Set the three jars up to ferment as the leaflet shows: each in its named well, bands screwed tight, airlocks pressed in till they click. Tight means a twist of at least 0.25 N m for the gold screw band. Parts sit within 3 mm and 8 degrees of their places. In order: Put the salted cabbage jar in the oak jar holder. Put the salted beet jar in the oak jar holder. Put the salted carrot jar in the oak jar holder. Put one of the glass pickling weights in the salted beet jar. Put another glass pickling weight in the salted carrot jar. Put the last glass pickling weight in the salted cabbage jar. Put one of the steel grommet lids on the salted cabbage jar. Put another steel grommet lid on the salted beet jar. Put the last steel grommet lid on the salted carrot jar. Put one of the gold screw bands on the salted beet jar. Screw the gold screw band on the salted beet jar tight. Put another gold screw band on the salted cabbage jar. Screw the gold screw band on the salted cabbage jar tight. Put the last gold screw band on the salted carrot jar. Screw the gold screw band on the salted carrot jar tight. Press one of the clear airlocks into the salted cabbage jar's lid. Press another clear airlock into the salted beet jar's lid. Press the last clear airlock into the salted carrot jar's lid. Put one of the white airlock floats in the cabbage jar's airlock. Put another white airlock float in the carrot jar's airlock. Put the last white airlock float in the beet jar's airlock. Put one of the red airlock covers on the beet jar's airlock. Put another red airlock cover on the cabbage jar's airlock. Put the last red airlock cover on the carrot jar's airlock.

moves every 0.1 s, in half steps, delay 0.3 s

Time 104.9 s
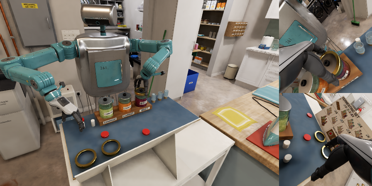C529 R429613378500600500591500458096t515488623i521601626m504606625e344565423 L508607454500600499559499419096t515509624i521397625m505395626e545547494

L498500502498398502500
L500500502500396502500e537480584
L500498500500398500500
L498500500500400500500e512452563
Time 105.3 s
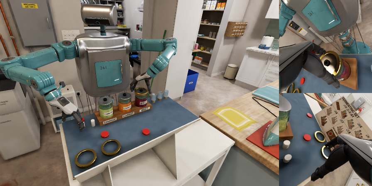C529 R429613378500600500591500458096t515488623i521601626m504606625e344565423 L507607454501600500598499482096t515512623i521396625m504394626e555546508

L498500500498410500500
L498498500498420502500
L498498502500432502500e485444513
L498500502500440502500e492470508
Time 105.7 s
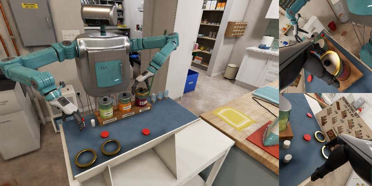C529 R429613378500600500591500458096t515488623i521601626m504606625e344565423 L508608454501600501584499554096t515512623i521396625m504394626e561539523

L498500502500442500500e506508508
L500500500500438500500
L502500498500426500500
L500498496500414500500
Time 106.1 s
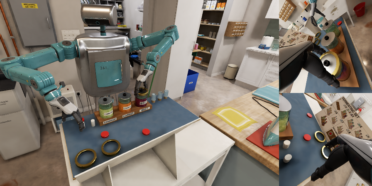C529 R429613378500600500591500458096t515488623i521601626m504606625e344565423 L507608455500600500550500587096t515512623i521396625m504394626e559529527

L498498494498404500500
L500500496498400500500
L500500498498398500500e453490407
L500500498500396498500
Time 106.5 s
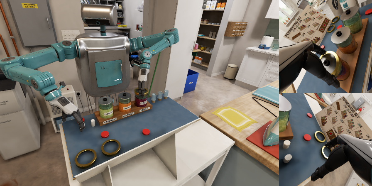C529 R429613378500600500591500458096t515488623i521601626m504606625e344565423 L507607454500600501486499599096t515512623i521396625m504394626e558533521

L500500498502396498500e435494406
L500502500502396500500e437494420
L502500500502396500500
L500500502502396498500e441496442
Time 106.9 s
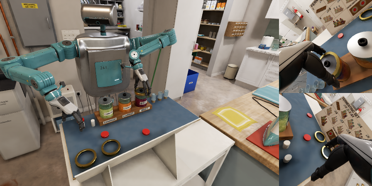C529 R429613378500600500591500458096t515488623i521601626m504606625e344565423 L507607454499600499428500570096t515512623i521396625m504394626e551532507

L500500502502408498500e448490457
L500498500500426498500
L500500500500454500500
hold
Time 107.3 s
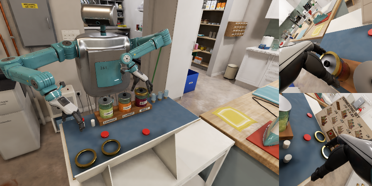C529 R429613378500600500591500458096t515488623i521601626m504606625e344565423 L507607454500600500400500502096t515512623i521396625m504394626e539532493

hold
L500500500500500500500
hold
Lt500497501i500504500m500504499
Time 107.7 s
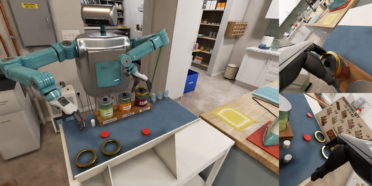C529 R429613378500600500591500458096t515488623i521601626m504606625e344565423 L507607454500600500403500474096t515512623i521396625m504394626e534533489

Lt500491501i500509500m500509499
Lt500489501i500510500m500511500
Lt500488500i500508499m500513500
Lt500492500i500494499m500512500
L498502500t501489502i499507501m500502500
L498508500t501473501i499519501m501507500
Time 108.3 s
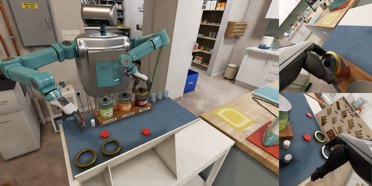C529 R429613378500600500591500458096t515488623i521601626m504606625e344565423 L508607454500600500403500474084t515503624i521404625m504403625e534533489

L500514500t502457497i499530500m501514499
L500516500t502456496m501516499
L500518500t502455494i499529499m500517499
hold
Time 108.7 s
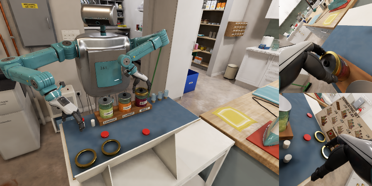C529 R429613378500600500591500458096t515488623i521601626m504606625e344565423 L508608454500600500403500474082t515501625i521405625m504404625e534533489

Li499530499m501516499
L500518500502508500500
L500518500502532500500
L500518502502558502500
L500518502502582502500
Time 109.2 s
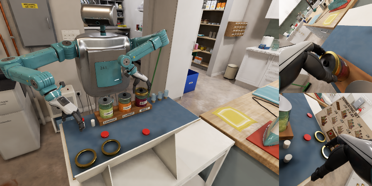C529 R429613378500600500591500458096t515488623i521601626m504606625e344565423 L507608454500600499403500474080t514500625i521405625m503405625e534533489

L500518502502598500500
L500518502502606500500
L500518502502608500500
L502518502502606502500
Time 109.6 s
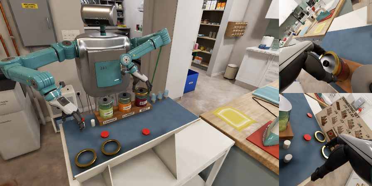C529 R429613378500600500591500458096t515488623i521601626m504606625e344565423 L507608454500600499401500512080t514500624i521405625m504405625e538531492

L502518502502606502500
L502520502502606500500
L502518502502606500500
L502518502502602500500
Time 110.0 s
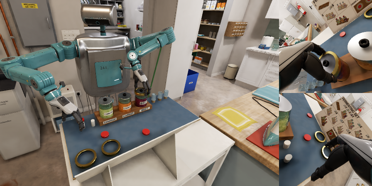C529 R429613378500600500591499458096t515488623i521601626m504606625e344565423 L507608454500600500437500577080t513501624i521406625m504405625e550530506

L502518502502594502500
L504518502502578502500
L504518500500566502500
L504518498500560500500
